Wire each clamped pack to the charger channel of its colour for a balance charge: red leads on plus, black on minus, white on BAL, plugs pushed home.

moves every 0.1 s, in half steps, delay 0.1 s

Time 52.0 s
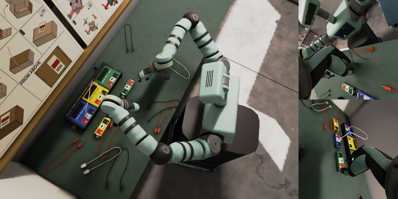C568 R517799402497600508404500471013t512521605i513557605m505536562e578752470 L503782348498600508404500471010t512477604i513445605m505463562e534748292

hold
hold
hold
R500496488506494504500
R499496476514488508500
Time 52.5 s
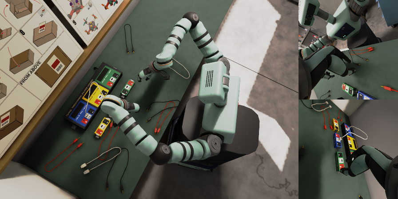C568 R516799401497600509404500470013t512521605i513557605m505536562e577751469 L503782348498600508404500472010t512477604i513445605m505463562e534748292

R497498466520482512500
R495500460522478513500
R495498458522478515500
R495498460524478515500
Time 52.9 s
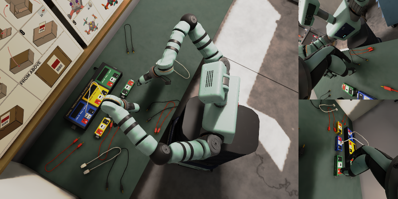C568 R515799394486596522410497457013t512521605i513557605m505536562e572748461 L503782348498600508404500472010t512477604i513445605m505463562e534748292

R497498460524478515500
R497498458524476517500
R495498458524476517500
R495498460522478515500
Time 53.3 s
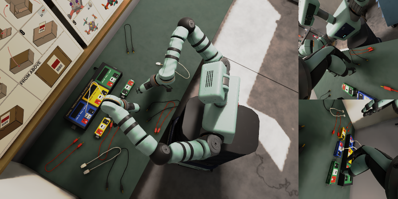C568 R513799385470588536420496441013t512521605i513557605m505536562e568744451 L503782348498600508404500472010t512477604i513445605m505463562e534748292

R497498466520480512500
R497498472518484510500e493486464
R499498478514488508500e499482468
R500498484510490506500e501488478
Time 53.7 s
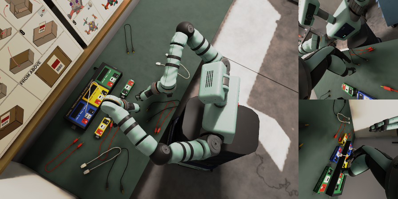C568 R511799379458580543428499431013t512521605i513557605m505536562e567742444 L503782348498600508404500472010t512477604i513445605m505463562e534748292

R502498492e498498490
Re498502498
hold
hold
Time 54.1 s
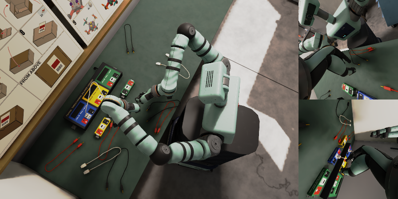C568 R510799376454577544431500427013t512521605i513557605m505536562e567740441 L503782348498600508404500472010t512477604i513445605m505463562e534748292

B500499500
B497491500
B493477501
B489465502
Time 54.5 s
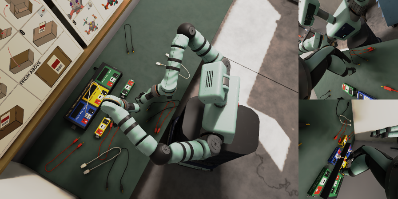C568 R511800377454577545431501428013t512521605i513557605m505536562e568739442 L503782348498600509404501472010t512477604i513445605m505463562e534748293

L512492516498500502500 B488461501
B490467501
B494481501
hold
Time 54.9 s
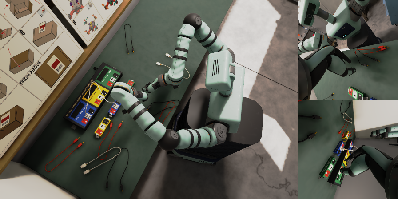C568 R521799393453577544431499427013t512521605i513557605m505536562e576739456 L514781364497600507404499471010t512477604i513445605m505463562e543748307

hold
hold
hold
hold
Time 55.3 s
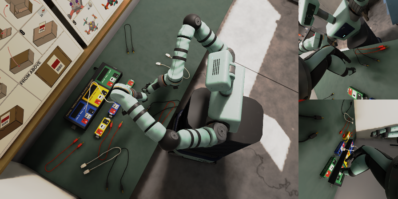C568 R519800391454577544431501427013t512521605i513557605m505536562e577740457 L512782362498600509404501471010t512477604i513445605m505463562e544748307

hold
hold
hold
hold
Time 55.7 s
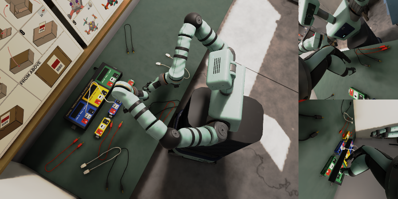C568 R520799392453577544431500427013t512521605i513557605m505536562e577740457 L513782363498600508404500471010t512477604i513445605m505463562e544748308

L502498498t500501500i500499500
L494498486498508504500t500505500i500495500
L483502472496516508500
L473508459494522512500i500497500
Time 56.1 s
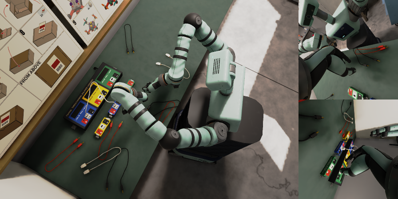C568 R520799392453577544431500427013t512521605i513557605m505536562e577740457 L511782361496600507403498475014t512479604i513442605m505463562e544747308

L467514449490528514500
L467516447488530516500
L467518449488530516500
L467522447488530514500
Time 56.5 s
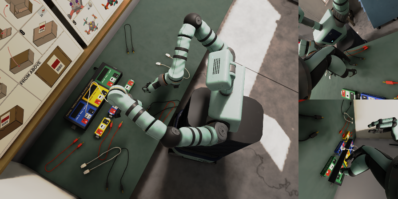C568 R520799392454577544431500427013t512521605i513557605m505536562e577740457 L503786349487599503401487496017t512481604i513440605m505463562e545745310

L467524447488530514500
L465524447486530516500
L465524449484530514500
L467526449484530514500
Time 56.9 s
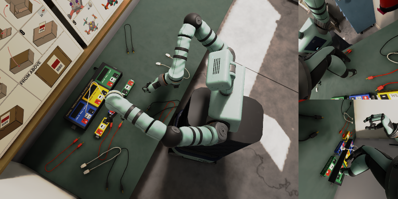C568 R520799392453577544431500427013t512521605i513557605m505536562e577740457 L494792337477597497405478520017t512481604i513440605m505463562e545745309

L467526449484530514500
L467526449484530512500
L467528449482528512500
L467528449480528512500
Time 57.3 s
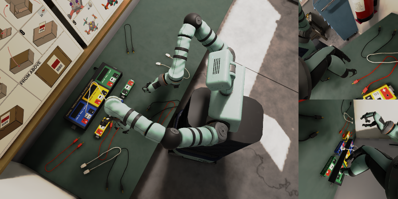C568 R520799392453577544431500427013t512521605i513557605m505536562e577740457 L486798326468594492414474544017t512481604i513440605m505463562e544747307

L465528449480528512500
L465528449480528512500
L465528449480528510500
L467530449480526510500
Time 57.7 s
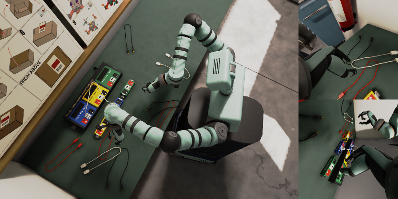C568 R520799392453577544431500427013t512521605i513557605m505536562e577740457 L477805314458590486428476565017t512481604i513440605m505463562e543750303

L465530449480526510500
L465530447478526509500e488532484
L463530447478526509500e488536482
L461530447476524507500e488536488
